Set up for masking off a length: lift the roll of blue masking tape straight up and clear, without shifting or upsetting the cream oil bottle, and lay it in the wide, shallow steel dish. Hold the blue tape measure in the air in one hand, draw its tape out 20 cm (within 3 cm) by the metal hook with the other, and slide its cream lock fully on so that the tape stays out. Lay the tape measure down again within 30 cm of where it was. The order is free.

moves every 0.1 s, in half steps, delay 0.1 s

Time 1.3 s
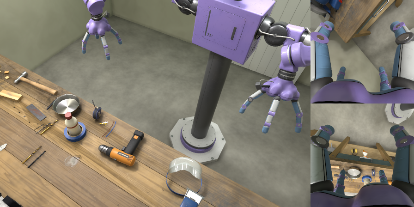C550 R428709536500600500542500409195t500390679i609500679m500609679r391500679 L624693395487590458415512552196t500610679i610500679m500390679r390500679

hold
Li503500499r497500499
Li513500495r487500495
Li523500489r477500489
Li529500483r471500483
Li522500484r478500484
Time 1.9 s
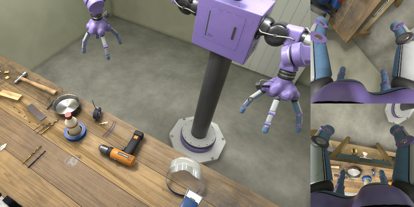C550 R428709536500600500542500409195t500390679i609500679m500609679r391500679 L624693394487590458415512552196t500610679i633500668m500390679r367500668

Li512500491r488500491
Li505500496r495500496
Li505500496r495500496
Rt500501500i499500500m500499500r501500500 Lt500499500m500501500
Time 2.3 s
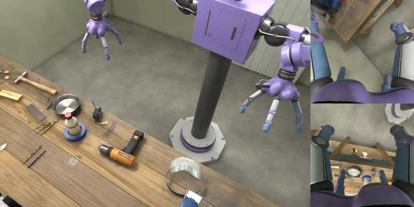C550 R428709536500600500542500409195t500390679i609500679m500609679r391500679 L624693394487590458415512552196t500610679i644500659m500390679r356500659

R492508486490494501500t500512500i488500500m500488500r512500500 L483500492507504511500t500488500m500512500
R482520464475486501500 L457502481518508526500t500488500m500512500
R472530443461482502500t500510499i489500499m500489499r511500499 L436506472528510540500t500490500m500511500
R469534434451478503500t500499501i497500501m500497501r503500501 L427508468534512547500t500494500m500511500
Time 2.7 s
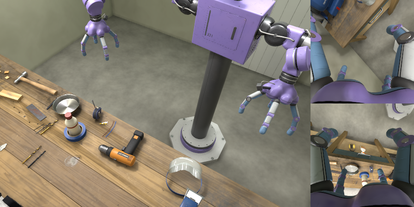C550 R424712529500599484550486414174t500403679i597500679m500597679r403500679 L615694391470591470418492556175t500597679i646500658m500403679r354500658

R471532433449478504500t500497500i498500500m500498500r502500500 L429506469532512549500t500495500m500511500
R477528438453482502500t500500499 L436504472528510548500t500495500m500511500
R481524445455486504500t500504499 L447504473525506545500t500493500m500511500
R482522449456488506500t500507501i493500501m500493501r507500501 L452504476523504546500t500492500m500511500
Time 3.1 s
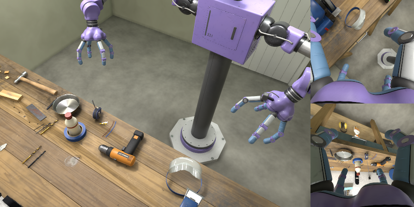C550 R420718515504588453562461432172t500403679i595500679m500595679r405500679 L601695386440579492431453556154t500590679i646500658m500416679r354500658

R482520449456490508500t500516503i476500502m500476502r524500502 L452506476521502546500t500492500m500511500
R485520452459490509500t500502500i498500500m500498500r502500500 L458506476516502545500t500492500m500511500
R487518454463494508500t500496498i509500498m500509498r491500498 L464506481514500542500t500492500m500512500
R489516459467496509500t500492498i514500498m500514498r486500498 L468504488512498538500t500492500m500512500
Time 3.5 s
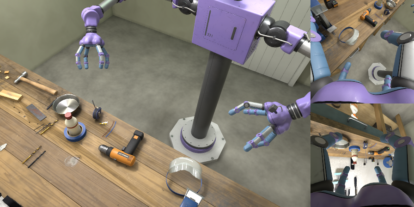C550 R417722504504571429568447450159t500409679i588500680m500588680r412500680 L592695382418556503452427548129t500579679i646500658m500430679r354500658

R492512465468498511500 L470504489512496536500t500492500m500512500
R495512468468500511500 L470506489511494534500t500492500m500512500
R497512468466502513500 L469504494512492538500t500490500m500512500
R496514464464504514500 L467502501511490541500t500489500m500513500
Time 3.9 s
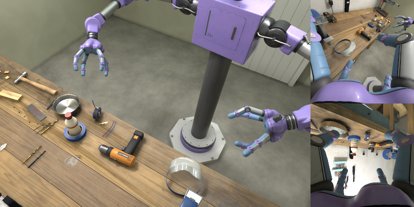C550 R416723496500552415573442465169t500405679i594500679m500594679r406500679 L585695380405532503472413540104t500568679i646500658m500445679r354500658

R500514461463504516500 L468502503512486542500t500488499m500513495
R503510458462508519500 L470500504514482542500t500487499m500513490
R507508459462514521500 L472500504517478541500t500488500m500512487
R510506460465518522500 L474496505519474538500t500488499m500512489
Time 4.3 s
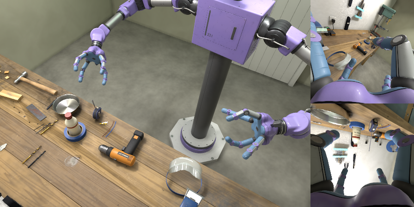C550 R416725487489526404580444476169t500405679i594500679m500594679r406500679 L578694380400502493496404528071t500552679i646500658m500462669r354500658

R510502460467522524500 L479494506522470535500t500488493m500511493
R512498461471526522500 L483496505527468530500t500488489m500510497
R515496463475530521500 L486496502530468525500t500488487m500513499
R513496463482536519500 L485496500534468518500t500489491m500512500
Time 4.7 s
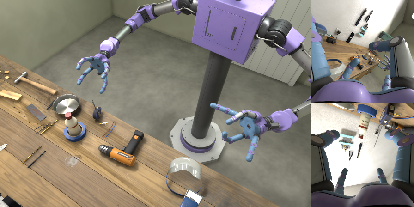C550 R418723479470502405584453472169t500405679i594500679m500594679r406500679 L575692380407483468514402511041t500536668i646500658m500475663r354500658

R511494466488540518500 L485498500539470512500t500491495m500506499
R509488473494534514500 L487496499533478508500t500494498m500504499
R506492484498522509500 L487496499523488502500t500496500
R505496488503516503500 L487496499516494500500t500496500
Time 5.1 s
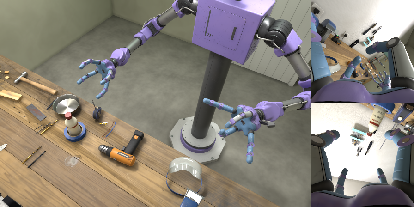C550 R419721474448493415580460455169t500405679i594500679m500594679r406500679 L572692379414487450520402491024t500526663i646500658m500483663r354500658

R505498488506514500500 L488496501514496498500t500494500
R505496488507512502500 L490496501514498498500t500494500
R504496491505512503500 L490496501516498498500t500495500
R504496491505512503500 L489496499515498500500
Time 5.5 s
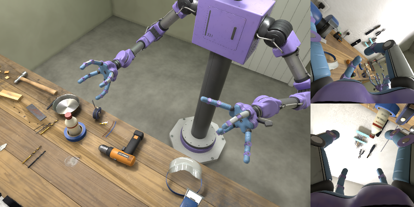C550 R420721472440495420575463446169t500405679i594500679m500594679r406500679 L570691379415494447519404481017t500520663i646500658m500483662r354500658

R503496489505514503500 L490498501515496500500t500498498i498500502m500505498r502500501
R505496486511516501500 L482494501520500497500t500499499i499500500m500502499r501500500
R507494479523518500500 L466488503529506494500t500496498i497500502m500505497r504500503
R509492471533520499500 L454484504535510492500t500500501i501500499m500499500r498500499
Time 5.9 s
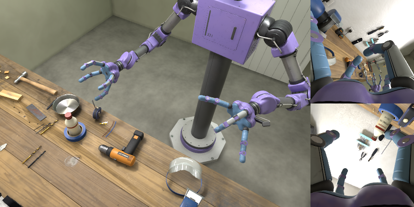C550 R420720469431502427569470434169t500405679i594500679m500594679r406500679 L565690379415504447517408466011t500517661i642500661m500487661r356500659

R510496468541516497500 L445482505539516489500t500499499i502500498m500502498r501500502
R512498468544510494500 L439482504539524485500t500500502i503500497m500496503r498500498
R510502468548504493500 L433482504539530483500i505500496
R508506467549498489500 L430484501538534481500i503500497
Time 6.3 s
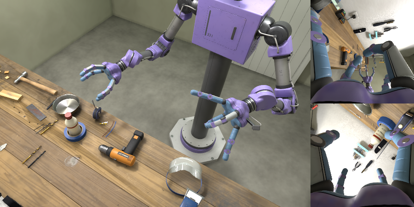C550 R422720463426522437562489423169t500405679i594500679m500594679r406500679 L554688381410521462505418442011t500516662i640500663m500486661r356500659

R508510469548494487500 L429488499536536480500
R506514469546490485500 L427490499534538478500i505500496
R506518469545488484500 L425488500533540476500i503500497
R505522472543488482500 L425484500531542477500
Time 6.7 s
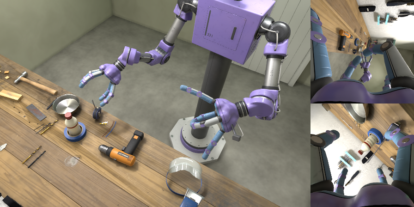C550 R425724456433552447567512427169t500405679i594500679m500594679r406500679 L536685382409542500473441424013t500516663i641500662m500484663r354500657

R505524474540486481500 L430484502525538479500i505500496
R504522478538486479500 L437484505521532480500i503500497
R502522479540486479500 L439486504521528480500
R504526478545482475500 L443488503521526480500i505500496
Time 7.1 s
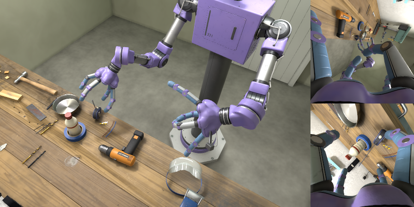C550 R426730451447574459577522440169t500405679i594500679m500594679r406500679 L522682384420551531446460426013t500516663i639500664m500484663r354500657

R505526480548480472500 L454492506516518483500i504500497
R505524486550478472500 L476496504508508490500
R503524495548478472500 Li505500496
R502522501545478475500 L502502499i504500496
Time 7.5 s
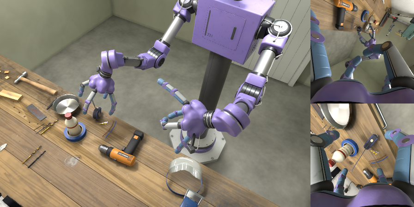C550 R428736449466592480588524459169t500405679i594500679m500594679r406500679 L516681385428555543436471429013t500516663i642500661m500484663r354500657

R502520508542480478500
R503520512536484480500 L500500500i504500497
R503516512525488485500 Li503500497
R500508506512494492500 Li503500497
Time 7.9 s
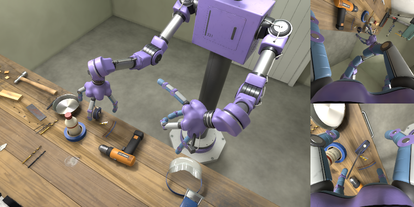C550 R429741452483598506596518480169t500405679i594500679m500594679r406500679 L516681385428555542436471428013t500516663i645500659m500484663r354500657

R501502502
hold
hold
Rt500519502i484500502m500485502r516500502
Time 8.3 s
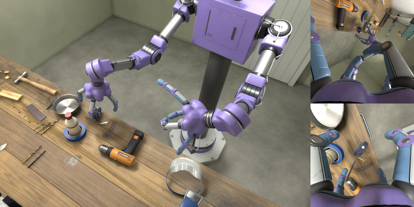C550 R429741452484598507597517480169t500405679i594500679m500594679r406500679 L516681385428555542437471428013t500516663i646500658m500484663r354500657

Rt500526503i483500502m500483502r517500502
Rt500526502i483500502m500483502r515500502
Rt500524500i483500500m500484501r510500500
Rt500522499i483500500m500486501r507500499
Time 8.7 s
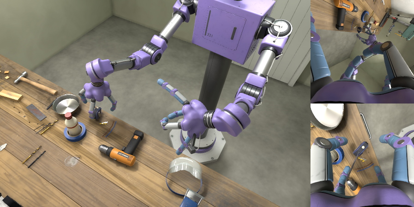C550 R429741452484598507597517480118t500437681i574500681m500575681r423500681 L516681385428555542437471428013t500516663i646500658m500484663r354500657

Rt500519499i484500499m500486500r505500498
Rt500517499i484500498m500487500r504500498
Rt500517498i486500498m500488500
Ri489500499m500488500
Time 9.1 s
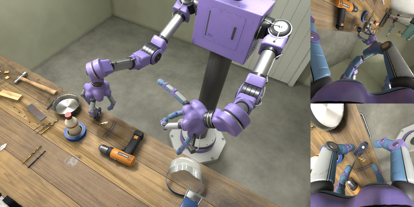C550 R429741452484598507596517480077t500461680i554500679m500558682r430500679 L516681385428555542437471428013t500516663i646500658m500484663r354500657

Rm500488499
Rm500488499
Rm500489499
R498504501m500489499
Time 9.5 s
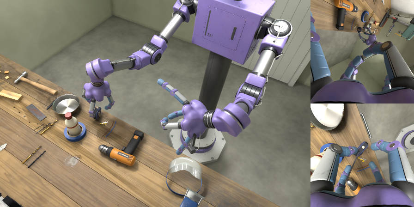C550 R429741452484598507596517480057t500467679i548500679m500544681r430500679 L516681385428555542437471428013t500516663i646500658m500484663r354500657

R495522505498500501500m500489498
R492542510494500502500
R492552510m500495499
R492548508
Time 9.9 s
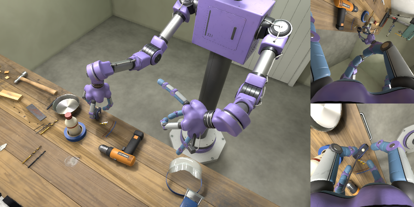C550 R427749454483598504596517480046t500467679i548500679m500533679r430500679 L516681385428555542437471428013t500516663i646500658m500484663r354500657

R493542504498500501500
R494534502
R496530501
R496526501r500500501
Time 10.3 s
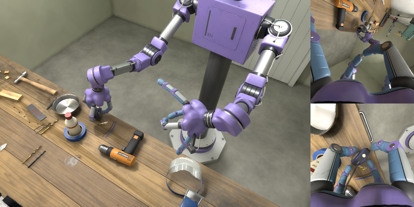C550 R426756454483598504596517480045t500467679i548500679m500532679r430500679 L516681385428555542437471428013t500516663i646500658m500484663r354500657

hold
R498504501
R500500500r501500500
hold
